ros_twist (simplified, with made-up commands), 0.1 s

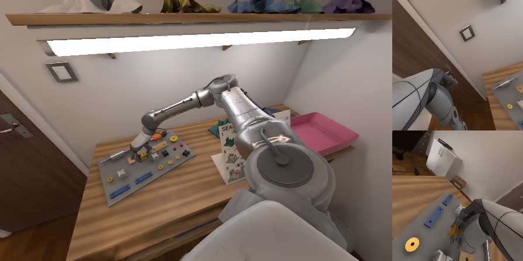R 628 -173 74, 0 3 -100, 11 99 3, 21, tips 16 34 133, 24 71 135, 7 71 135, -12 66 131. L 633 149 438, 0 0 -100, -100 0 0, 104, tips 9 10 133, 25 -112 135, 6 -113 135, -11 -113 131. Base. Head -44 41. Camera 118 -59 653, 54 -53 -66, -70 -72 0

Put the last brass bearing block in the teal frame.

right_twist: {linear: {x: -0.034, y: -0.138, z: 0.177}, angular: {x: 0.00, y: -0.03, z: 0.00}}
right_gripper: {position: 0.006}
right_thumb: {thumb_x: 0.000, thumb_y: 0.000, thumb_z: 0.000}
right_index: {index_x: 0.000, index_y: 0.000, index_z: 0.000}
right_middle: {middle_x: 0.000, middle_y: 0.000, middle_z: 0.000}
right_ring: {ring_x: 0.000, ring_y: 0.000, ring_z: 0.000}
left_twist: {linear: {x: 0.000, y: 0.000, z: 0.000}, angular: {x: 0.00, y: 0.00, z: 0.00}}
left_gripper: {position: 0.104}
left_thumb: {thumb_x: 0.000, thumb_y: 0.000, thumb_z: 0.000}
left_index: {index_x: 0.000, index_y: 0.000, index_z: 0.000}
left_middle: {middle_x: 0.000, middle_y: 0.000, middle_z: 0.000}
left_ring: {ring_x: 0.000, ring_y: 0.000, ring_z: 0.000}
cmd_vel: {linear: {x: 0.000, y: 0.000}, angular: {z: 0.00}}
head: {pan: 0.00, tilt: 0.00}
